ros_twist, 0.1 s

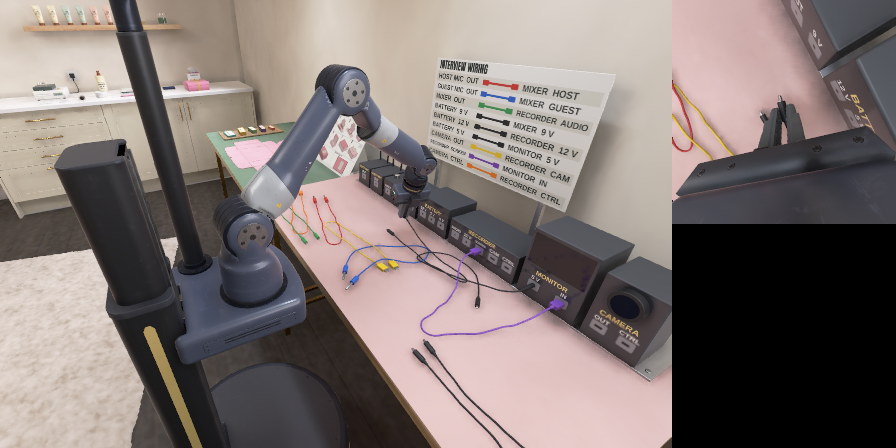R 598 115 887, 8 34 -94, 97 -23 0, 10. Base. Camera -42 -670 1429, 38 77 -51, 89 -45 -1

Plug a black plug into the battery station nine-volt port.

twist: {linear: {x: -0.021, y: -0.068, z: 0.051}, angular: {x: -0.21, y: 0.11, z: -1.09}}
gripper: {position: 0.000}
cmd_vel: {linear: {x: 0.000, y: 0.000}, angular: {z: 0.00}}
